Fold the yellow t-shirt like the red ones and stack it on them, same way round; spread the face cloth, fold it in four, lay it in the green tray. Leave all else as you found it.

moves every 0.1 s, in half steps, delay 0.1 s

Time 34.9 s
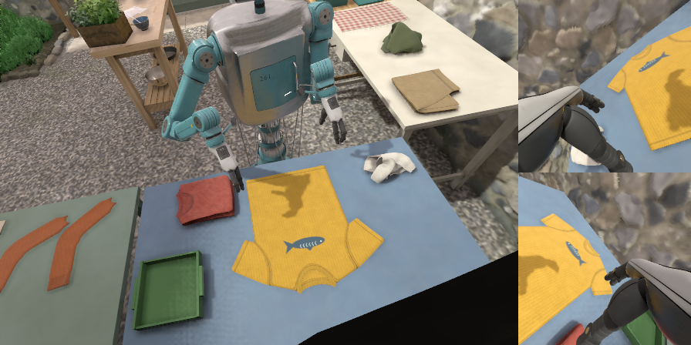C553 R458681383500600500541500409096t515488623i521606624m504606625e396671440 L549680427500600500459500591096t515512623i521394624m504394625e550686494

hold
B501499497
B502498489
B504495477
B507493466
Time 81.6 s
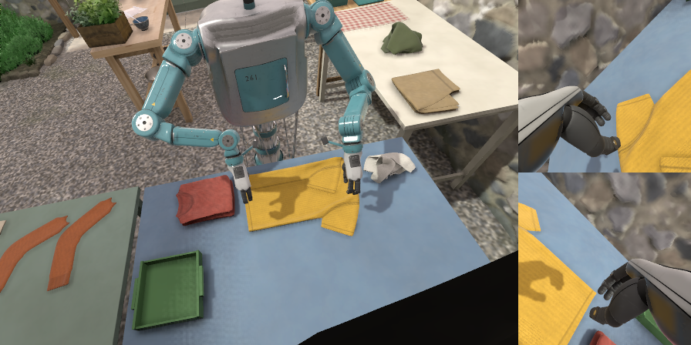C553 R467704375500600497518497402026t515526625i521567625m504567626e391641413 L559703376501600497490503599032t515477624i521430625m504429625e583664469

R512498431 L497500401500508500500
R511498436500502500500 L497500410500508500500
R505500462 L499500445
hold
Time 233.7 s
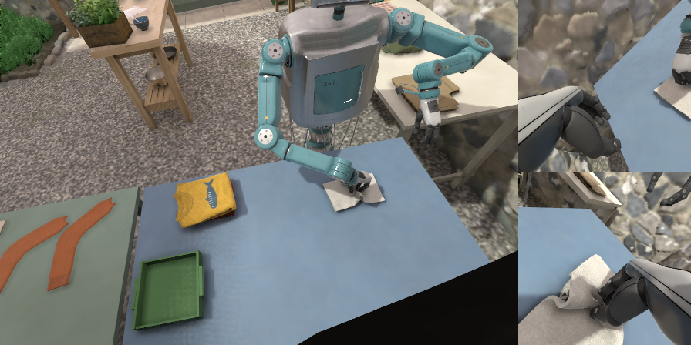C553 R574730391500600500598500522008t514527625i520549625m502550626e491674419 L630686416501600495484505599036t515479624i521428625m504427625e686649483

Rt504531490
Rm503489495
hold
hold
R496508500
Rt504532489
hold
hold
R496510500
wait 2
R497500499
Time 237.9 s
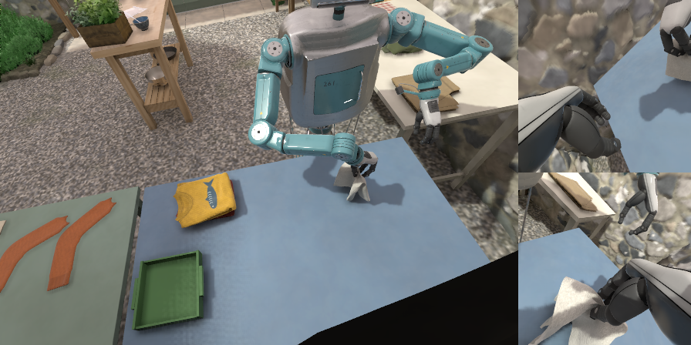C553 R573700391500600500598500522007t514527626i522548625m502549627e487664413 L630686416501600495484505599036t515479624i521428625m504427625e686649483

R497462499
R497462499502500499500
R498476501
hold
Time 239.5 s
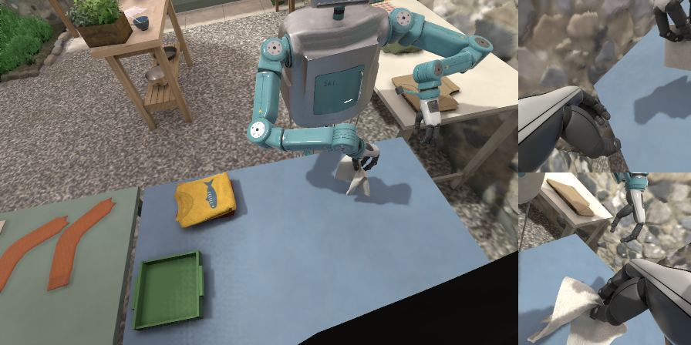C553 R572691391500600501598500522007t514527626i522548625m502549627e487660411 L630686416501600495484505599036t515479624i521428625m504427625e686649483

hold
hold
hold
hold
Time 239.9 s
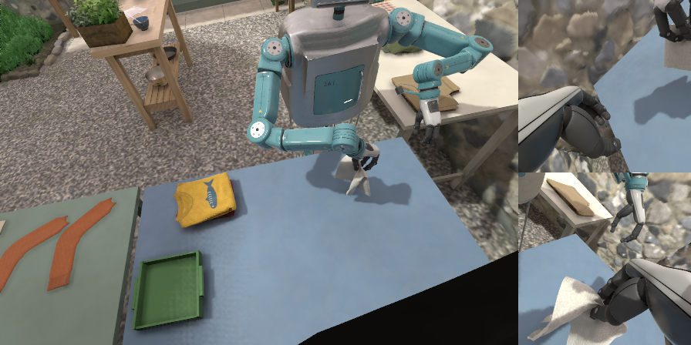C553 R572691391500600501598500522007t514527626i522548625m502549627e487660411 L630686416501600495484505599036t515479624i521428625m504427625e686649483

hold
hold
hold
hold
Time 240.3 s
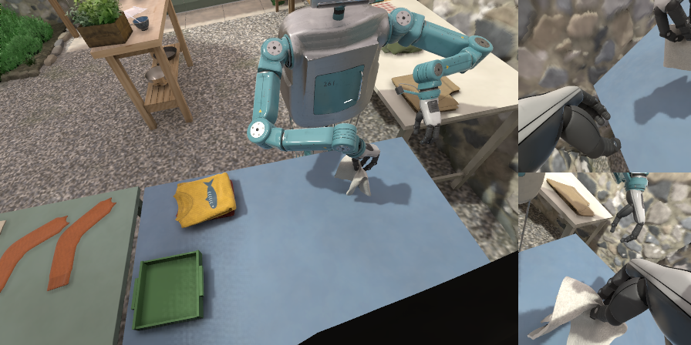C553 R572691391500600501598500522007t514527626i522548625m502549627e487660411 L630686416501600495484505599036t515479624i521428625m504427625e686649483

hold
hold
R494496483498510496500 L497500499500502500500
R488492468499520494500 L496500497500506500500
R486490462501524493500 L496498496500508500500
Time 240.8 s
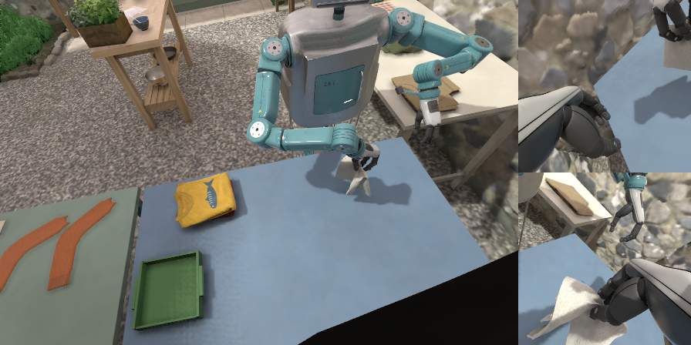C553 R572691390501600500598499519007t514527626i522548625m502549627e486660411 L629686416501600495485505599036t515479624i521428625m504427625e686649483

R486490462500526491500 L496498496500508500500
R486490462498526492500 L496500496500508500500
R486490462498524492500e479494504 L495500494498508501500
R488490463500524491500 L496500496500508500500
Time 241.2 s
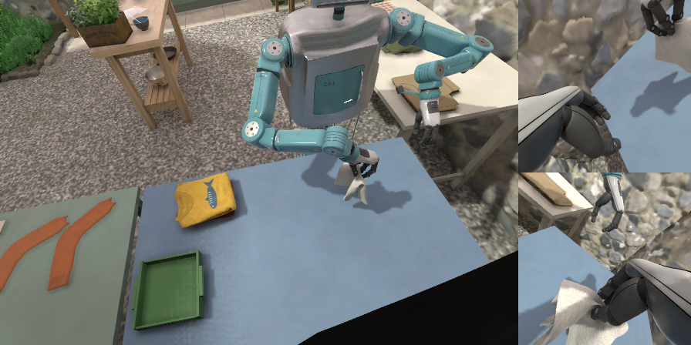C553 R569688381507600499600493500007t513527625i522548625m502549627e482660412 L628686415501600495491505599036t515479624i521428625m504427625e686649483

R488490463498524492500 L496500496500506500500
R486492462498524492500 L496498496500506500500
R486490462498524492500t506532489 L496498496500508500500
R486490462500524491500 L496498496500508500500
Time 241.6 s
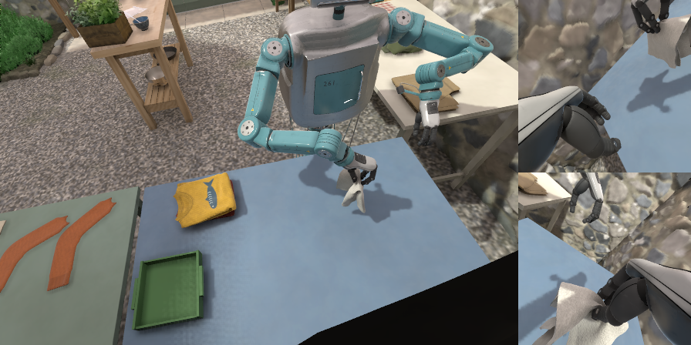C553 R567686373512599497598487483006t511527625i522548625m502549627e478660413 L627686414500600495496505600036t515479624i521428625m504427625e686649483

R488490463498524492500 L496500496500508500500
R488494463496524493500 L496500496498508501500
R487498462496524491500 L495498494498508501500
R487498462493524490500 L496498496500508500500
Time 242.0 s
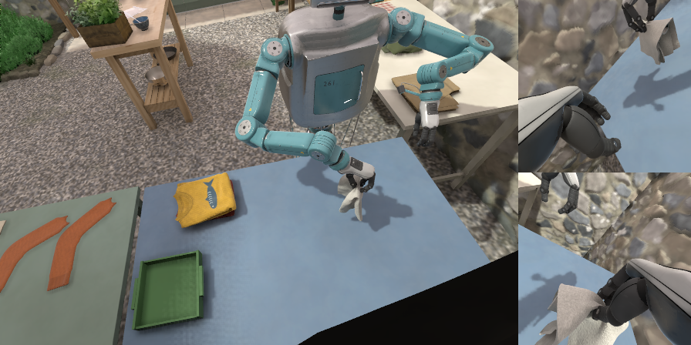C553 R564684365517598493592482466006t510528625i522547625m501550627e476660414 L626685413500600494502506600036t515479624i521428625m504427625e686649483

R487498462493524490500 L496498496500508500500
R487498462493524490500 L496498496500508500500
R487500462494524492500 L496500496500508500500
R489498461493522490500 L493500495500508500500
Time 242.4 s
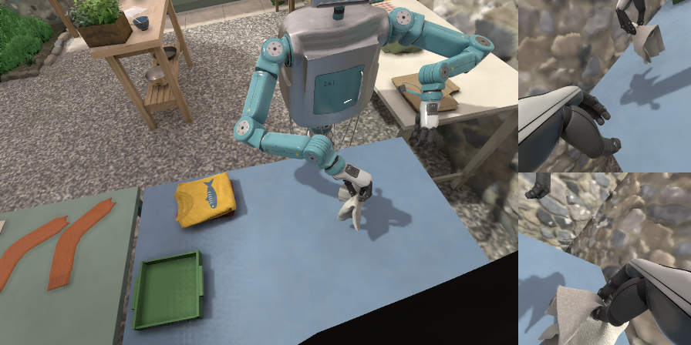C553 R561684356522596485583473451006t509528625i522547625m501550627e474662416 L625685412500600494508506600036t515479624i521428625m504427625e686648482

R489498461493522490500 L495498494500506500500
R489500461493524490500 L496498496500506500500
R489498461493524490500 L496500496500508500500
R489498461493524490500 L496500496500508500500
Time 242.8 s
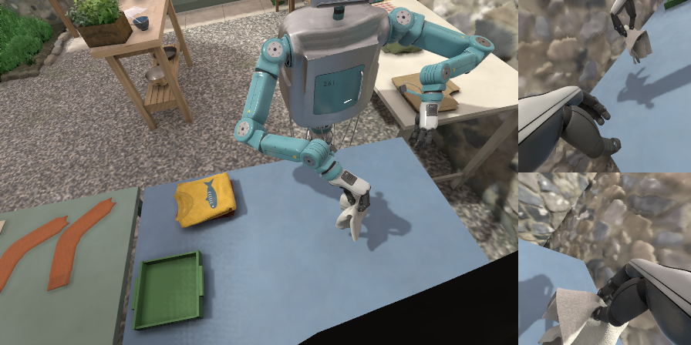C553 R559684347525594477572466439006t508528625i521547624m501550628e475664417 L624685411499600495513506599036t515479624i521428625m504427625e686648481

R490498462494524492500 L496498496500508500500
R489500461492524493500 L494498496500508500500
R488500459490526494500 L495500494500508500500
R489502461490526494500t510531490 L495500494500510500500
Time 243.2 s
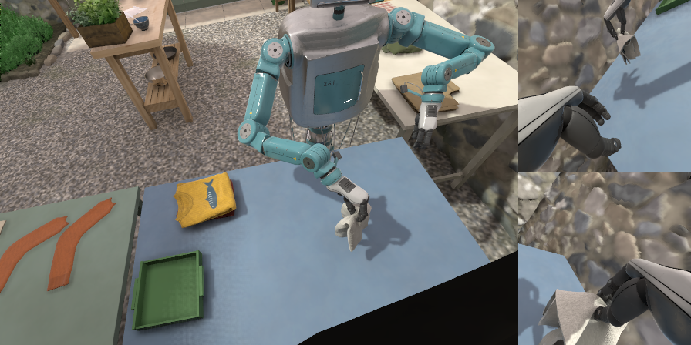C553 R556683339526591468558458430005t507528625i521546624m501551628e477667418 L623684410499600495520505598036t515479624i521428625m504427625e686648481

R488500459491526496500 L495500494500510500500
R491500460491526496500 L493500495500510500500
R490500458489528496500 L495500494500510500500
R490502458489528496500 L495500494500508500500
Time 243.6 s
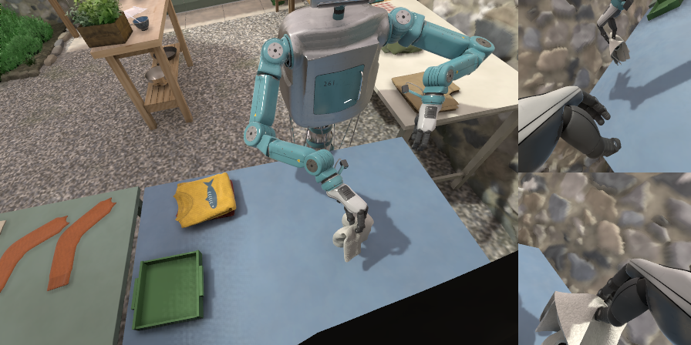C553 R554683329523588457542452423005t506529624i521546624m501551628e483670418 L622685409499600495527505596036t515479624i521428625m504427625e686648480

R490500458489526496500 L493500495500508500500
R490500458488526495500 L493500495500510500500
R492500462490524494500e537506497 L496500496500508500500
R495500476494516496500 L498500496
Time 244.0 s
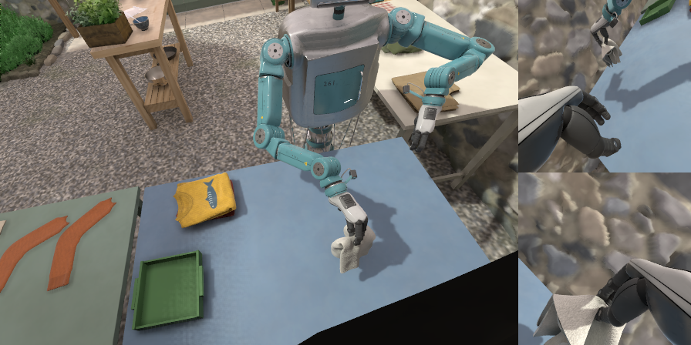C553 R551683320516583447525445420004t505529624i521545624m501551628e492673419 L620685407499600495533505594036t515479624i521428625m504427625e685648479

R498500492 L499500498500502500500
hold
hold
hold
